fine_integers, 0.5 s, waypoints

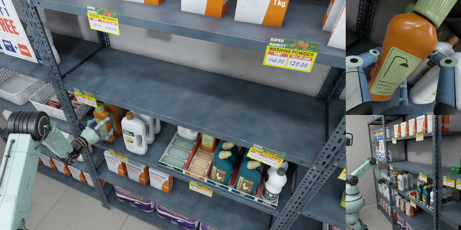R 651 143 150, 99 -15 1, -15 -99 -2, 91, tips 0 -56 146, 42 29 146, -46 28 146. Base. Camera -35 -556 1071, 66 30 -69, 42 -91 0
65096,14294,14996,21359,-1827,21659,9107,0,-5580,14605,4230,2909,14628,-4584,2752,14641,0,0,0

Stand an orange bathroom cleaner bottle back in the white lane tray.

63137,11462,15625,21477,-1927,21626,7650,0,-2265,14024,3341,594,14340,-3355,529,14353,26,-2,0
